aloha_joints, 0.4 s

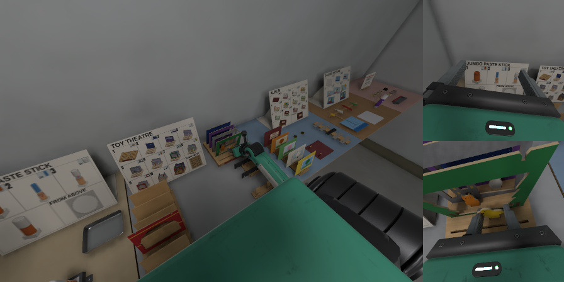R joints -9 29 8 108 -151 51 3, 560 -449 60, 75 0 -66, -2 -100 -2, 41. L joints 13 36 49 132 -116 91 -8, 467 517 483, 95 -11 -29, -13 -99 -5, 110. Torso joints 737. Base. Head -30 46. Camera 123 -40 729, 60 -35 -72, -50 -86 0
[0.224, 0.634, 0.857, 2.298, -2.020, 1.584, -0.147, 1.00, -0.159, 0.507, 0.148, 1.877, -2.639, 0.897, 0.058, 0.37, 0.737, 0.000, 0.000, 0.000, -0.527, 0.799]

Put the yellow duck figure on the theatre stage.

[0.224, 0.634, 0.857, 2.298, -2.020, 1.584, -0.147, 1.00, -0.161, 0.501, 0.142, 1.857, -2.640, 0.876, 0.050, 0.33, 0.737, 0.000, 0.000, 0.000, -0.527, 0.800]
